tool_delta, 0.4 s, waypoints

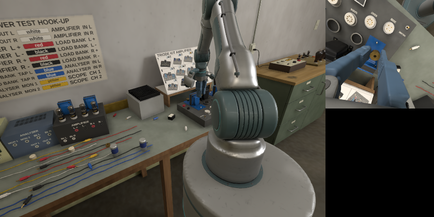R 208 451 962, 0 100 0, -69 0 -72, 23. Base. Camera 589, -3 49 87, 100 7 0

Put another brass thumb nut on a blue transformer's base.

R505501533500500500477
